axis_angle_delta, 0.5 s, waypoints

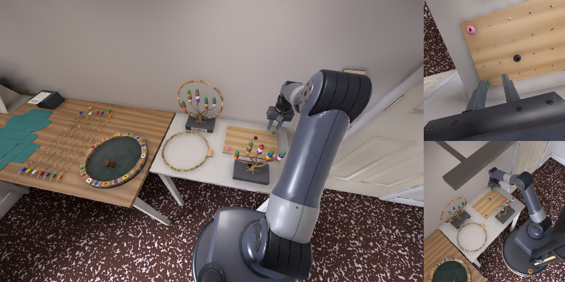R 596 -45 115, -1 0 -100, -5 100 0, 32. Base. Camera 14 168 714, 58 12 -81, 20 -98 0

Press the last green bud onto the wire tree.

position: 5.0 -3.6 -4.7; rotation: -0.02 -0.02 -1.00 17.0
base: 0.0 0.0 -0.1
